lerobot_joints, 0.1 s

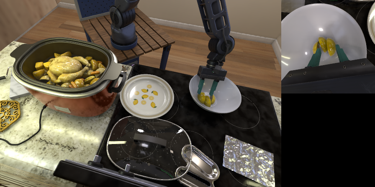R joints -16 26 0 114 -53 33 -84, 833 16 47, 39 -34 -86, -60 -80 4, 48. Camera 1030 -493 629, -48 32 -82, 51 86 4
{"j1.pos": -15.8, "j2.pos": 26.0, "j3.pos": 0.0, "j4.pos": 114.4, "j5.pos": -53.1, "j6.pos": 32.7, "j7.pos": -83.7, "grip.pos": 44}

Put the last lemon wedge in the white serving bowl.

{"j1.pos": -16.2, "j2.pos": 21.8, "j3.pos": 0.5, "j4.pos": 114.9, "j5.pos": -52.6, "j6.pos": 34.0, "j7.pos": -83.9, "grip.pos": 44}
